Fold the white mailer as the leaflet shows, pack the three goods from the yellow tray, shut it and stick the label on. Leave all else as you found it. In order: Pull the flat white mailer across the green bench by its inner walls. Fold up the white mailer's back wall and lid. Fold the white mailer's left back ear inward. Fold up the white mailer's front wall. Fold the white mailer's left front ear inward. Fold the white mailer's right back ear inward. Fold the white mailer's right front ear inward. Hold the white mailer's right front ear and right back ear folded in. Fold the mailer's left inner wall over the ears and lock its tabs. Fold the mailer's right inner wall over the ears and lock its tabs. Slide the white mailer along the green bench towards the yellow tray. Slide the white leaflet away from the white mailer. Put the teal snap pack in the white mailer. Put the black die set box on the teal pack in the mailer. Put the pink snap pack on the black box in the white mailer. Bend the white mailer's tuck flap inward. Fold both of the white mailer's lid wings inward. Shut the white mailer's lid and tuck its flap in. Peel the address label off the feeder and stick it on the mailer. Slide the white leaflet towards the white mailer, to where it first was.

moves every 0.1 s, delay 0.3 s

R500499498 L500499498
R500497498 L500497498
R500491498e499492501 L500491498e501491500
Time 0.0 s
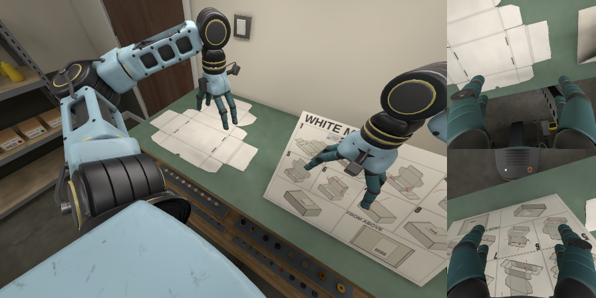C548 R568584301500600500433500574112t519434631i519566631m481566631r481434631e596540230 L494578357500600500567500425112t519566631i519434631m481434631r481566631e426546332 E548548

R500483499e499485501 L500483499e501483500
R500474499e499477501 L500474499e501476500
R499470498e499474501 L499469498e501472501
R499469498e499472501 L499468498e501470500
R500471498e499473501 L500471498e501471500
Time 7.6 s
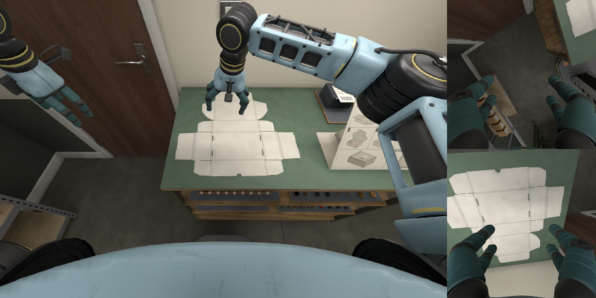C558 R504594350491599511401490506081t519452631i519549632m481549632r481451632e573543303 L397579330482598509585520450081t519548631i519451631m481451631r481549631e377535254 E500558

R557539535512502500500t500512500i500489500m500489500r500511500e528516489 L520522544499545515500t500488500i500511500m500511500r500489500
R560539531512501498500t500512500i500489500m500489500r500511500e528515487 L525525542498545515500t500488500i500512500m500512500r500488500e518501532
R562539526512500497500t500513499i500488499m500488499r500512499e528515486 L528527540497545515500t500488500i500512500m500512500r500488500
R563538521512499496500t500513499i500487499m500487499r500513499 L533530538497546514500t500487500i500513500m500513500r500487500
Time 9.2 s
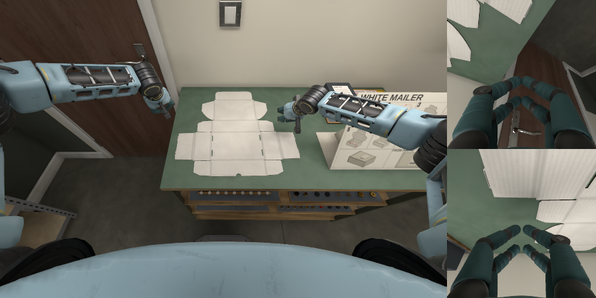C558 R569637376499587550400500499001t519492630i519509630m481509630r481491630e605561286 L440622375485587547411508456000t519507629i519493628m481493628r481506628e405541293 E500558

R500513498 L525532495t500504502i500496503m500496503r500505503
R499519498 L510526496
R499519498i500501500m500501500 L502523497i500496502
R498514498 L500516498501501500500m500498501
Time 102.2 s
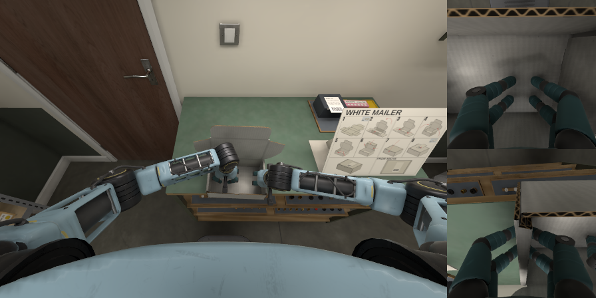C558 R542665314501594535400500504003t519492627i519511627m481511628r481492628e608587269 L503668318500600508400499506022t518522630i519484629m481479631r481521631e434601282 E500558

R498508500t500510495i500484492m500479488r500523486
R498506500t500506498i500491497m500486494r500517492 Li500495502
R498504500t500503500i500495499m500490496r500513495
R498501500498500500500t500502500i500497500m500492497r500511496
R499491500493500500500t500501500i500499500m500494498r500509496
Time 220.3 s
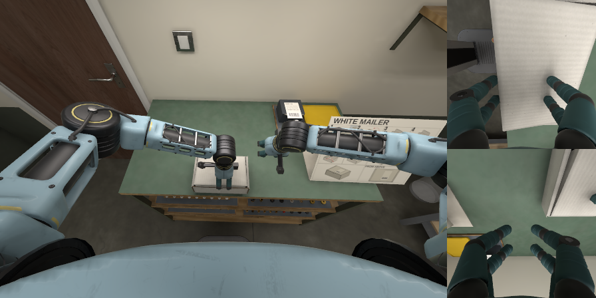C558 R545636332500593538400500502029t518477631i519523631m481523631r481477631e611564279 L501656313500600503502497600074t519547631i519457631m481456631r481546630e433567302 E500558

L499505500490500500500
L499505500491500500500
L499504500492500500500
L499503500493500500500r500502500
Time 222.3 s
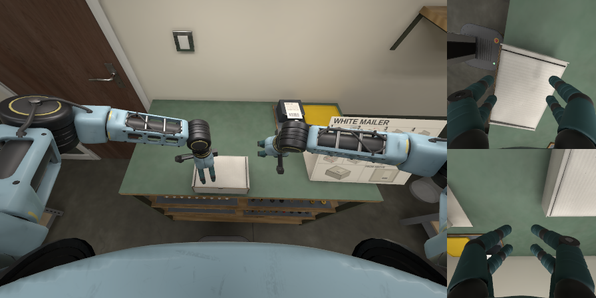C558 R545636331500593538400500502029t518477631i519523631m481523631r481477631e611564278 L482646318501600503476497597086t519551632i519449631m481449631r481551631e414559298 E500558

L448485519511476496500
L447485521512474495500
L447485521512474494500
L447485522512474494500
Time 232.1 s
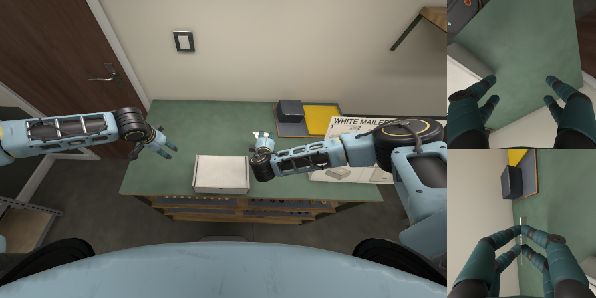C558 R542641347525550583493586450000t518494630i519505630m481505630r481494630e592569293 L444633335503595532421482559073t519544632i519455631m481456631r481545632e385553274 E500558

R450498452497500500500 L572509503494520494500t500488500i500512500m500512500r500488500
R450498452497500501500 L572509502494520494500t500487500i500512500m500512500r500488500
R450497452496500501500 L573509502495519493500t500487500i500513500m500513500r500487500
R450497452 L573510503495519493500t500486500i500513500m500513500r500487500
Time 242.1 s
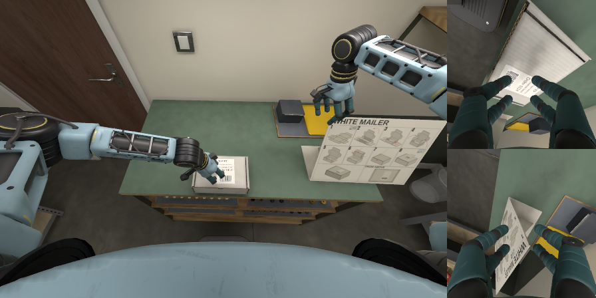C558 R593606350518597485471520594040t519472631i519528631m481528632r481472632e607546285 L490647316530593520447499585030t519523631i519477631m481477631r481523631e407565293 E500558

R520502507502512504500 L442484508504486496500
L442484508504486495500
L442485508504486496500
L442484509503486496500
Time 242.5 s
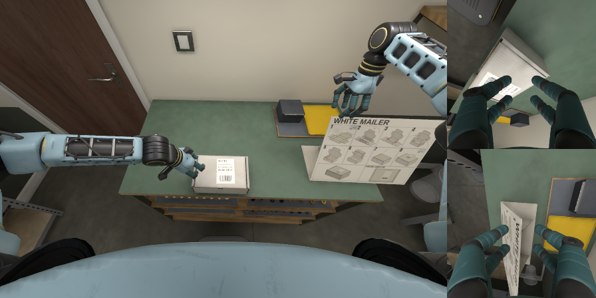C558 R608607357500599485500515599040t519472631i519528631m481528632r481472632e604548288 L471641320531591528435499576031t519523631i519477631m481477631r481523631e390560280 E500558

R499500499 L446485508503487496500
L461489506
L479494503502495499500
L492498501
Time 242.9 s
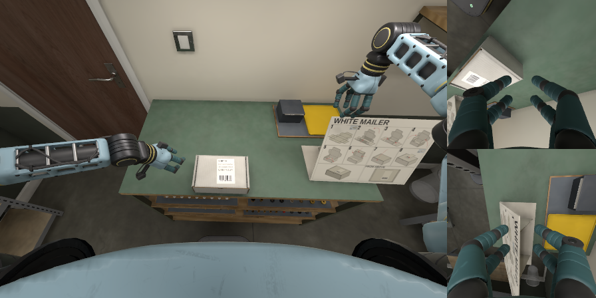C558 R610607358499599486502514599040t519472631i519528631m481528632r481472632e604549289 L455637323531588536425500566031t519523631i519477631m481477631r481523631e380557265 E500558

hold
hold
hold
hold
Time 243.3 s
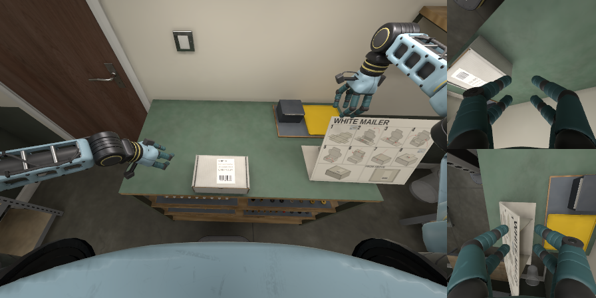C558 R609607358500599486502514599040t519472631i519528631m481528632r481472632e603549289 L445634325530586540420500560031t519523631i519477631m481477631r481523631e376555256 E500558

hold
R499498497
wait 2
R499499498
hold
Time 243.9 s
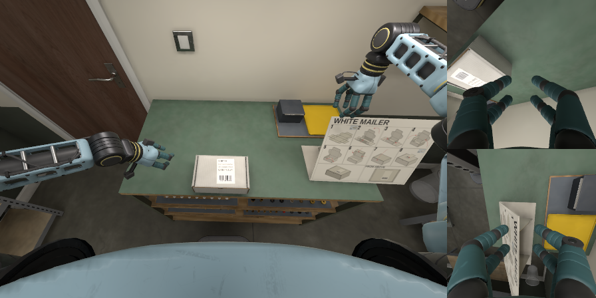C558 R609607358500599486502514599040t519472631i519528631m481528632r481472632e604549289 L445634325530587540420500560031t519523631i519477631m481477631r481523631e376555256 E500558

hold
R499508495
R499517492
R500522490
R500522490
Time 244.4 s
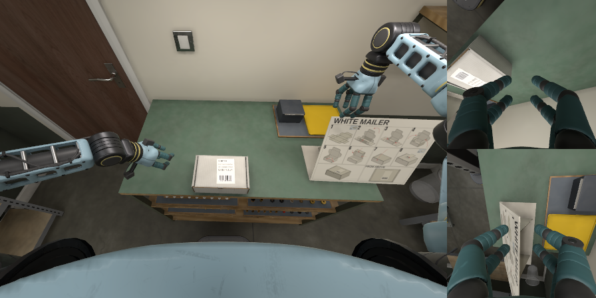C558 R609607357500599486502514599040t519472631i519528631m481528632r481472632e604549288 L445634325530587540420500560031t519523631i519477631m481477631r481523631e376555256 E500558

R500519491
R500517492
R500511494
hold
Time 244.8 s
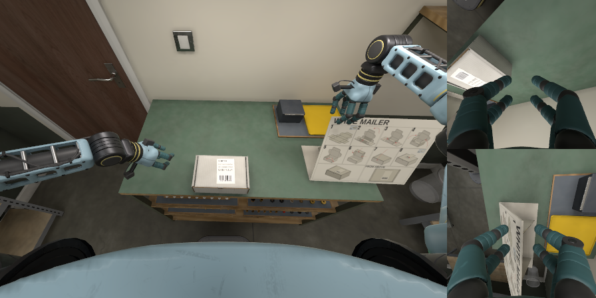C558 R609614355500599486502514599040t519472631i519528631m481528632r481472632e606551286 L445634325530587540420500560031t519523631i519477631m481477631r481523631e376555256 E500558

hold
Rt500506500i500495500m500494500r500506500
hold
Rt500506500i500495500m500494500r500506500
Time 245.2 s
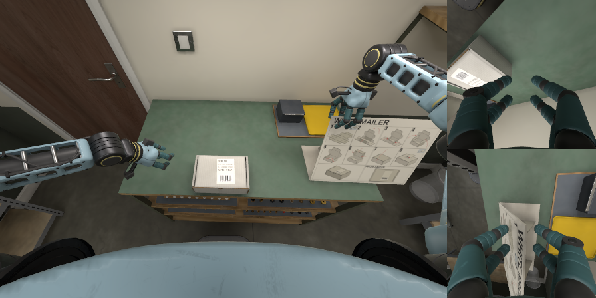C558 R609617354500599486502514599040t519472631i519528631m481528632r481472632e608553285 L445634325530587540420500560031t519523631i519477631m481477631r481523631e376555256 E500558

Rt500506500i500495500m500494500r500506500
Rt500506500i500495500m500494500r500506500
Rt500506500i500495500m500494500r500506500
Rt500506500i500495500m500493500r500506500
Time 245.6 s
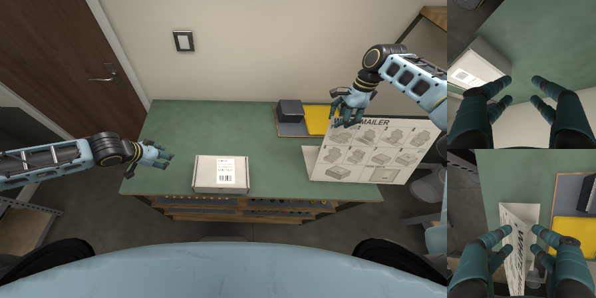C558 R609617354500599486502514599030t519478631i519524631m481522632r481477632e608553285 L445634325530587540420500560031t519523631i519477631m481477631r481523631e376555256 E500558

Rt500506500i500495500m500494500r500506500
Rt500506500i500495500m500494500r500506500
Rt500506500i500495500m500494500r500506500
Ri500495500m500494500r500506500
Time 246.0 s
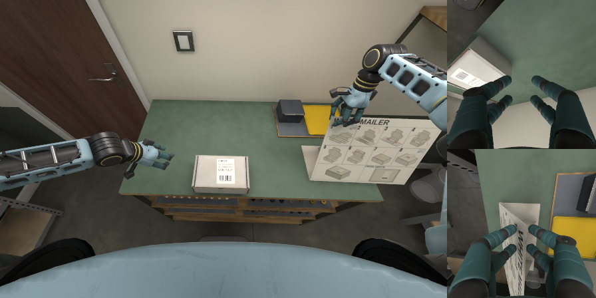C558 R609617354500599486502514599016t518486632i519518631m481515632r481484632e608553285 L445634325530587540420500560031t519523631i519477631m481477631r481523631e376555256 E500558

Rt500500499i500495500m500494499r500506499
Ri500495500m500495499r500504499
Ri500495500m500499499r500501499
Ri500494500m500499499
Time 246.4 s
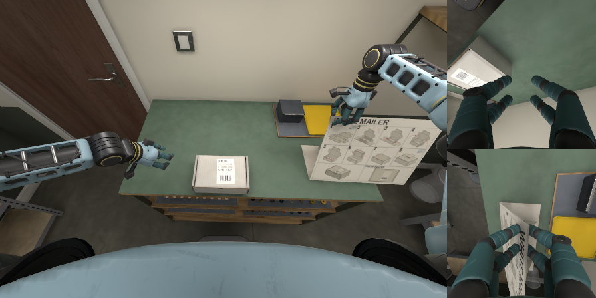C558 R609617354500599486502514599004t518492632i519512631m481509632r481490632e608553285 L445634325530587540420500560031t519523631i519477631m481477631r481523631e376555256 E500558

Rt500504498i500493497m500491496r500509496
R498499498t500509497i500487493m500484493r500517493
R493499498t500513494i500482489m500479489r500522489
R487499499t500511495
R476499499i500482490
R467499499e496497505
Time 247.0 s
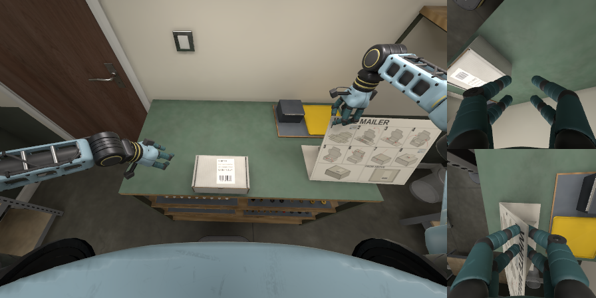C558 R609618353500599486502514599000t518492630i519508631m481506631r481491631e608553285 L445634325530587540420500560031t519523631i519477631m481477631r481523631e376555256 E500558

R461499499
R459499500
R459499499
R459499499
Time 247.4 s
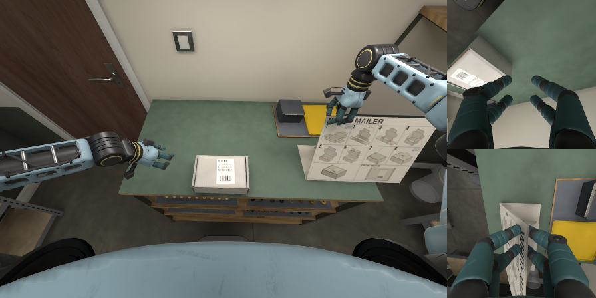C558 R603618354500599486502514599000t518493630i519507631m481507631r481492631e607553285 L445634325530587540420500560031t519523631i519477631m481477631r481523631e376555256 E500558

R458499499
R458499499
R458499500
R459499500
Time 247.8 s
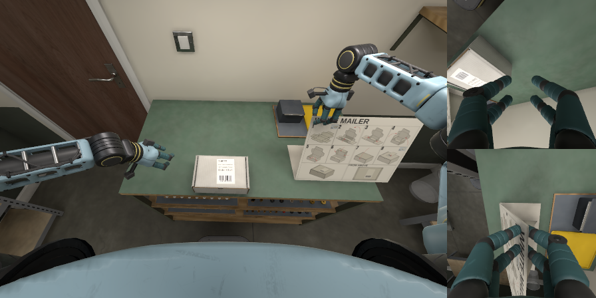C558 R591618354500599486501514599000t518493630i519507631m481507631r481492631e605553287 L445635325530587540420500560031t519523631i519477631m481477631r481523631e376555256 E500558

R459499500e485498511
R460499499
R466498499
R474499499
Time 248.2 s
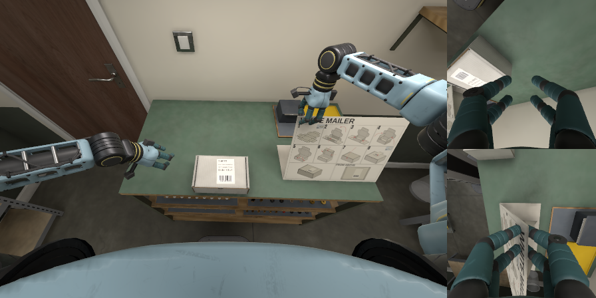C558 R576618354500599486501514599000t518493630i519507631m481507631r481492631e602553290 L445635325530587540420500560031t519523631i519477631m481477631r481523631e376555256 E500558

R484499499
R492499498
hold
hold
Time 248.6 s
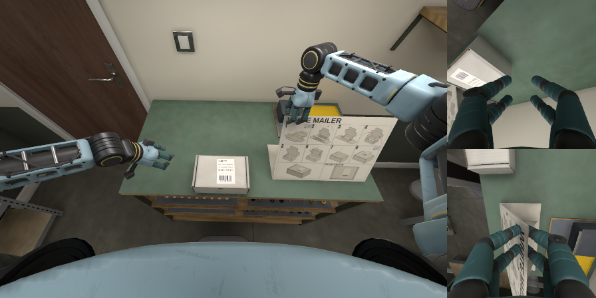C558 R565618354500599486501514599000t518493630i519507631m481507631r481492631e598553293 L445635325530587540420500560031t519523631i519477631m481477631r481523631e376555256 E500558

Ri500483491m500479488
hold
hold
R501499499
R502499500
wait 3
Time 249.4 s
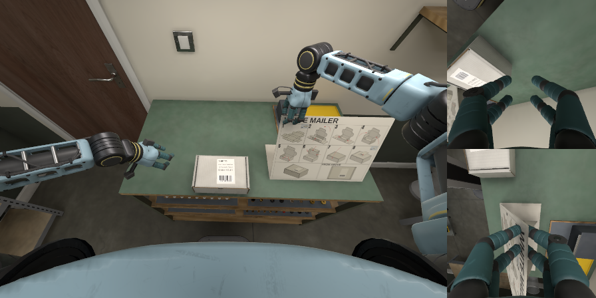C558 R563618354500599486501514599000t518493630i519507631m481507631r481492631e597553294 L445635325530587540420500560031t519523631i519477631m481477631r481523631e376555256 E500558

Rt500507497i500487494m500484491r500515493
Rt500502499i500496498m500494498r500505498
Rt500499500i500501500m500501500r500499500
Rt500497500i500503500m500503500r500497500
Rt500495500i500505500m500505500r500495500
Rt500481500i500518499m500519498r500482499
Rt500482501i500518500m500520499r500482500
